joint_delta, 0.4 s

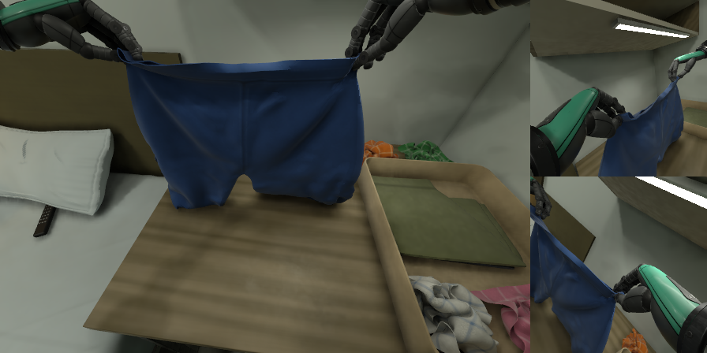R joints 108 68 -67 122 82 -61 39, 502 -141 1181, 30 28 -91, 85 35 39, 0, tips 13 50 122, 22 55 126, 4 60 128, -12 48 121, -27 50 109. L joints 53 54 -8 99 110 -68 -4, 525 219 1179, 9 -71 -70, -71 44 -55, 0, tips 13 -51 120, 26 -55 125, 3 -58 126, -13 -51 122, -27 -53 110. Torso joints 223. Base. Head 0 35. Camera 153 0 1277, 72 0 -70, 0 -100 0

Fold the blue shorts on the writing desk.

R489527507558563451493500t506529482i497478489m501484492r500500500l500500500 L373530588567553471438500t506477486i493518491m501512495r500500500l500500500
